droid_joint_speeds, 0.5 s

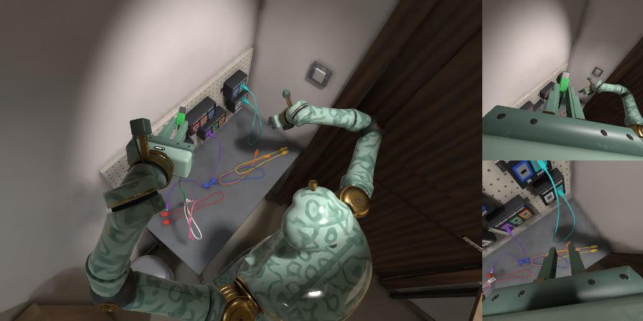R joints 103 68 -83 123 106 -105 97, 479 -322 1154, 49 -9 -87, -17 -98 0, 23. L joints 129 38 -46 86 135 -103 50, 408 139 1598, 59 -72 -37, -77 -63 0, 14. Torso joints 379. Base. Camera 103 288 2103, 29 -36 -89, -63 -77 11

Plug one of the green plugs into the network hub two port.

[0.00, 0.00, 0.00, 0.00, 0.00, 0.00, 0.00, 0.79, 0.01, -0.01, 0.00, -0.02, 0.00, -0.01, 0.00, 1.00, 0.000, 0.000, 0.000, 0.000]
